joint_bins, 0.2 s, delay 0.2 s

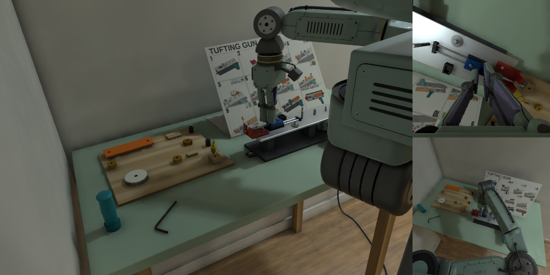R joints 86 104 -77 114 108 -96 17, 608 -188 107, 0 0 -100, -25 97 0, 8. Torso joints 592. Base. Camera 58 382 457, 75 -48 -46, -58 -81 -9

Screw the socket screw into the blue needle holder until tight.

129 129 128 129 127 129 136 0 128 128 128 128
